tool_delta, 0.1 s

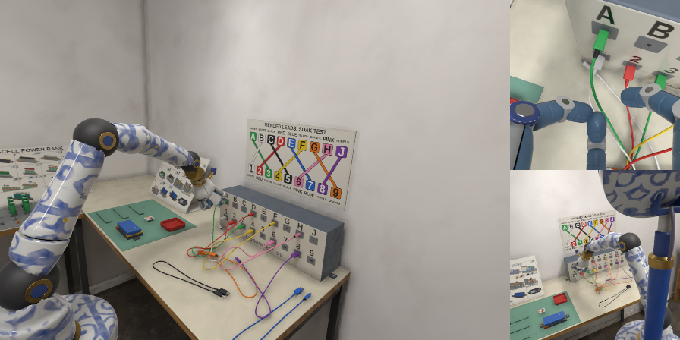R -155 414 1029, 24 83 50, 60 28 -75, 17, tips 0 -11 134, 32 18 141, 1 1 130. Base. Camera 561, 1 24 97, 100 -6 0

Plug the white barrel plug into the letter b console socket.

R481540489500494494496t500507498i498499494m495501504 B500500500
